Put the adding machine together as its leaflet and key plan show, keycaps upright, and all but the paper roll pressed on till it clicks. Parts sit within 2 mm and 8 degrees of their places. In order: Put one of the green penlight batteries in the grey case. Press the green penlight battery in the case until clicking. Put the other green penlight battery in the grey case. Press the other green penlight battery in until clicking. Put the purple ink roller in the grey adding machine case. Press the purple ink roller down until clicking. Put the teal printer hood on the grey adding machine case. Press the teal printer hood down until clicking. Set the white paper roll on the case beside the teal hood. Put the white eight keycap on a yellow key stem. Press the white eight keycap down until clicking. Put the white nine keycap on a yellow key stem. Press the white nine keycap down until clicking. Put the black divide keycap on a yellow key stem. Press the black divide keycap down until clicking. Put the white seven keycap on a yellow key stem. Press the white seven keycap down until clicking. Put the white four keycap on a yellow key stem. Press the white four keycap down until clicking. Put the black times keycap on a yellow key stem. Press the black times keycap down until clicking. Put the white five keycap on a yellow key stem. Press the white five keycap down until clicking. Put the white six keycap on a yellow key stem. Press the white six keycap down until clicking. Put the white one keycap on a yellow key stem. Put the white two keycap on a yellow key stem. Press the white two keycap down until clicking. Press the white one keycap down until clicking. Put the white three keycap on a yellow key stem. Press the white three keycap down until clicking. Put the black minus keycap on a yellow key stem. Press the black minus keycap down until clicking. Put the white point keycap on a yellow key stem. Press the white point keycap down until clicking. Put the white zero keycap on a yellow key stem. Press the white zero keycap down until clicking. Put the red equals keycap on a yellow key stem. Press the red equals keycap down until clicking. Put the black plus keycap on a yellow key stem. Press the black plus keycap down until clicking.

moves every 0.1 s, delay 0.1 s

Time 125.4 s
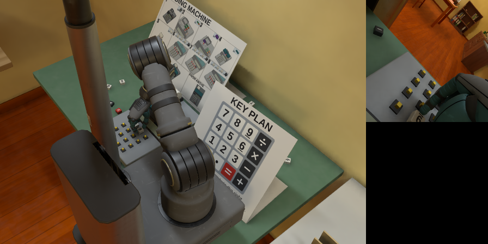C549 R467762477500600500421500439011t513522604i513555605m506538553e483659442

hold
Rm499500505
R501499499
R501497499
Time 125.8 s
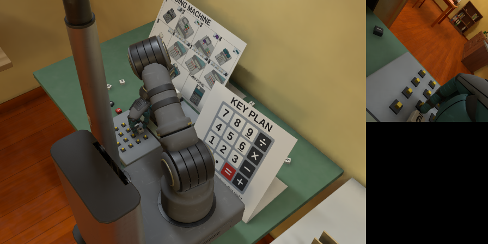C549 R467762477500600500421500439013t513521604i513557605m506538557e483659442

R501491499m500500502
R501486500
R500487500m500500502
R500491499t500503500i500497500m500499502
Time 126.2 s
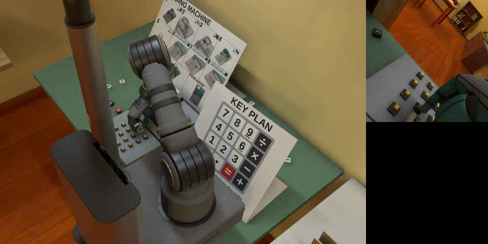C549 R467760477500600500421500439013t513521604i513557606m505537560e483657440

Rt500505500i500494500
R501499499
R501502500t500504500i500494500
Rt500504500i501494500
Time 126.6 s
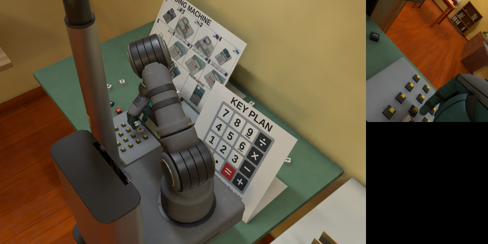C549 R467758476500600500421500439007t513525604i513553606m505536562e483656440

R501502500t500504500i501494500
R501502500t500504500i501494500
R501504499t500504500i501494499
R501507499t500504500
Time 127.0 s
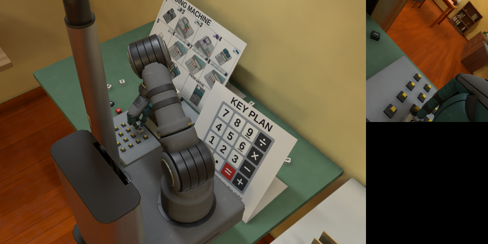C549 R467759477500600500421500439000t513529604i514546606m505536562e483657440

R501511499t500504500i500497499
R501513500t500505500
R501511500
Rt500504499i501497499
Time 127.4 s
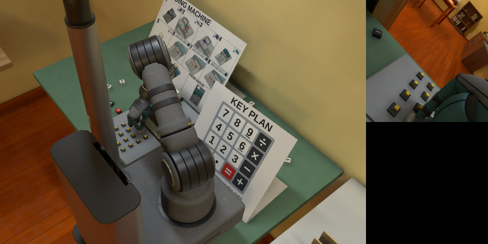C549 R467761476500600500421500439000t513533605i514543605m505536562e483658441

R500511499t500507497i501492497m500500498
Rt500511495i502488495m500500497
hold
R500509499t500511496i502489496m500500498
R501499500t500505498i501496498m500499500
R504488502500501500500t499494500i499508501m500500502
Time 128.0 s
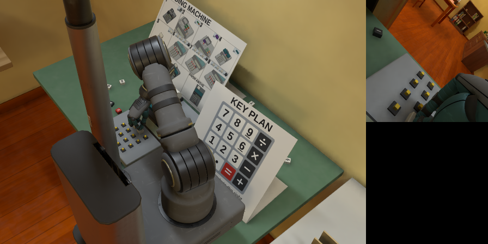C549 R467761477500600500421500439000t513533604i514541605m505536559e483658441

R515475510500504501500t499487500i498517500m500500503
R530466518500507501500t500487500m500501503
R547470526500511500500i499512500
R559478529500515500500t500495500
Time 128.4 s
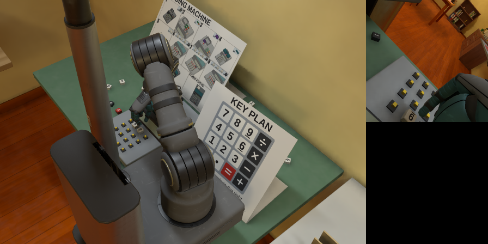C549 R472754480500600500418500442008t512524604i513554605m505536562e486655440

R568487529500518500500
R572494525500520500500
R574500520500521500500
R575504515500522500500
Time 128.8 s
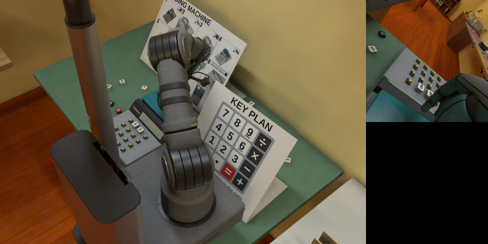C549 R494748490500600500408500461016t513520604i513559605m505537562e496656443

R576508511500523500500
R576511508500524500500
R575515507500526500500
R573518506501527499500
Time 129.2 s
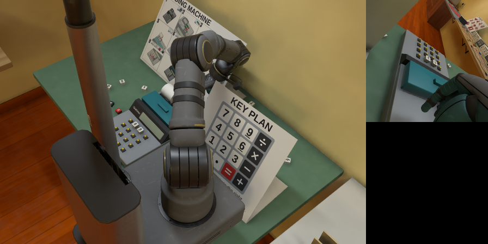C549 R521751495500600499401500488016t513519604i513559605m505537562e510661448

R568520509501527499500
R560520511501526499500
R544516512500521500500
R528511510501515500500
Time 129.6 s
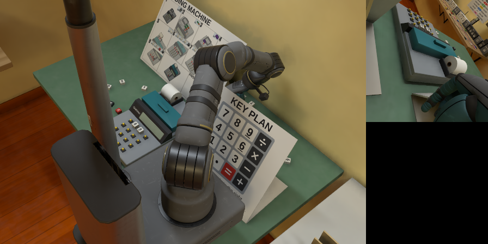C549 R546758498500600499402500521016t513519604i513559605m505537562e524671450

R513506507
hold
hold
hold
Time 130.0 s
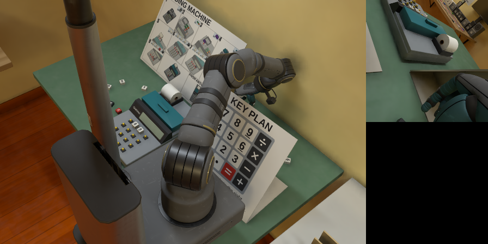C549 R554761501500600500406500534016t513519604i513559605m505537562e529676450

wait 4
R500500499
hold
hold
R500499499
hold
R500505499500501500500
R500516499
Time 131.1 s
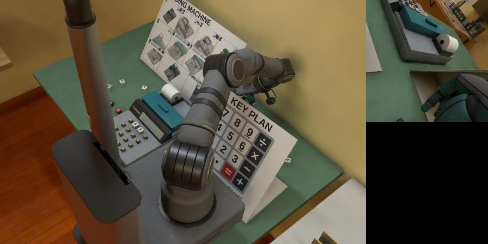C549 R553761501500600500406500534016t513519604i513559605m505537562e528675450

R500524499
R500524499
R501518499
R501512499
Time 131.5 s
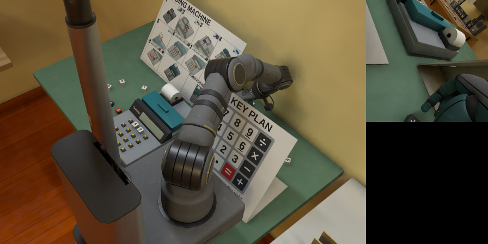C549 R553769501500600500406500535016t513519604i513559605m505537562e530680450

R501506499t500504500i500495500
R500504499
Rt500504500i500495500
Rt500504500i500495500
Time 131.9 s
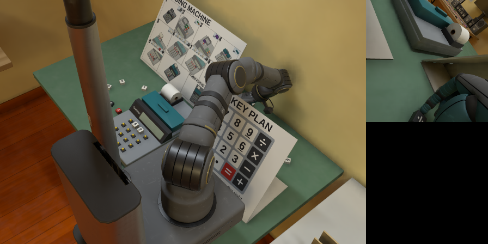C549 R553771501500600500406500535011t513522604i513555605m505537562e530682450

Ri500495500
Rt500503500i500495500
Rt500501500i500498499
Rt500505499i501494498m500500499
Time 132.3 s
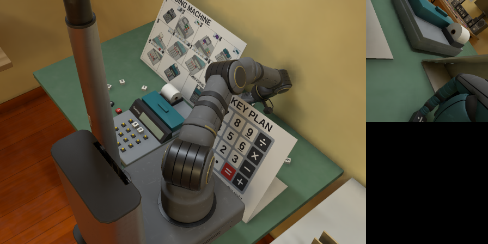C549 R553771501500600500406500535008t513524604i513552606m505537562e530682451

Rt501509497i502491496m500500497
Rt501511497i502490497
R500495500t501511497m500500497
R500486500i501490497m500500497
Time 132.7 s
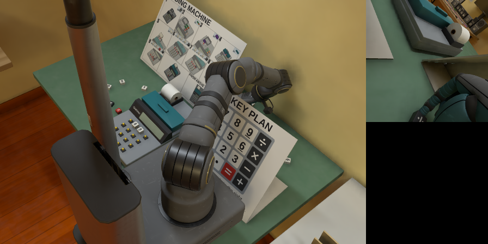C549 R553771501500600500406500535006t513525604i514551605m505537560e530682451

R498470499
R494453498m500500497
R488439496499501500500
R479432495
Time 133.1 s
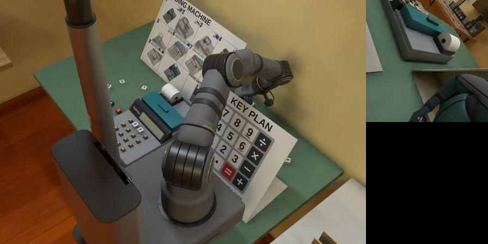C549 R552760501500600500406500535006t513525604i513551605m505537557e528675450

R470433492499501500500m500500498
R460437491500502500500
R451445488500503501500e461452472
R443453486500503501500m500500498e461456466
